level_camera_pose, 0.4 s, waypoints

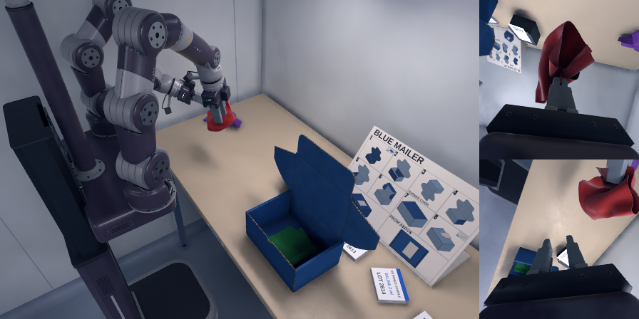R -81 635 954, 10 98 16, 29 -18 94, 30. L -129 686 1117, 86 50 7, -18 19 97, 2. Base. Camera 951, -2 66 75, 100 3 0
R480659489510598516529482594030 L468672529586550507482519597002 B500500500

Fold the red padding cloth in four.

R480660484511598517512482598030 L468668533578559522460521589000
